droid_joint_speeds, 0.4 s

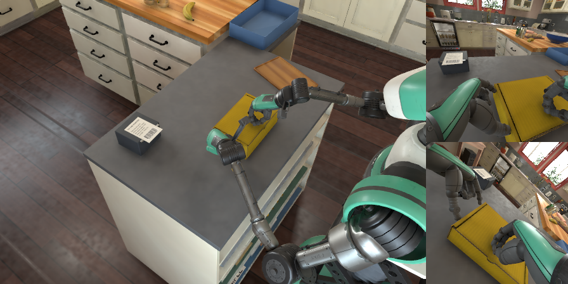R joints 42 31 -41 114 25 -85 39, 520 -92 944, 7 1 -100, 98 16 7, 0, tips 16 47 120, 23 55 124, 5 53 122, -10 40 63, -21 39 57. L joints 33 22 -27 100 42 -60 47, 568 31 937, 2 -67 -75, -100 -2 0, 55, tips 15 1 125, 15 -95 125, 6 -44 74, -10 -40 66, -21 -39 59. Torso joints 276. Base. Camera 125 715 1871, 39 -52 -76, -81 -59 0

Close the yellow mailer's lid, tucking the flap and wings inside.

[-0.03, 0.00, -0.02, -0.03, -0.03, 0.06, 0.00, 1.00, -0.006, -0.043, 0.020, 0.004, 0.021, 0.009, 0.002, 0.014, 0.008, -0.002, 0.000, 0.006, -0.001, 0.000, 0.008, 0.01, 0.00, 0.00, -0.01, 0.00, 0.00, 0.00, 0.43, 0.000, 0.000, 0.000, 0.000, 0.000, 0.000, 0.000, 0.000, 0.000, 0.000, 0.000, 0.000, 0.000, 0.000, 0.000, 0.000, 0.000, 0.000, 0.000]
